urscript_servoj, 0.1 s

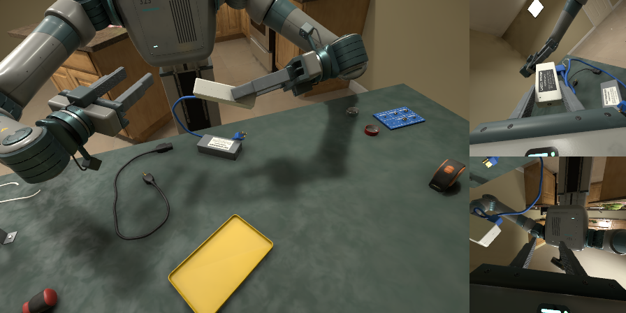R joints 71 31 -71 82 -15 103 105, 464 -79 288, -87 49 2, -48 -87 14, 60. L joints 33 49 -23 114 -58 59 -88, 543 138 245, 9 -98 -15, -79 2 -61, 58. Torso joints 716. Camera 1026 78 516, -73 6 -68, 17 98 -9
servoj([1.2438, 0.5379, -1.2393, 1.4396, -0.2585, 1.7943, 1.8333]) # right
rq_move(135) # right
servoj([0.5813, 0.8494, -0.3965, 1.9840, -1.0096, 1.0263, -1.5442]) # left
rq_move(140) # left
set_torso([0.716])

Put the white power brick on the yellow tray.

servoj([1.2394, 0.5553, -1.2365, 1.4511, -0.2449, 1.8079, 1.8369]) # right
rq_move(116) # right
servoj([0.5505, 0.8813, -0.4473, 1.9809, -1.0293, 0.9609, -1.3725]) # left
rq_move(160) # left
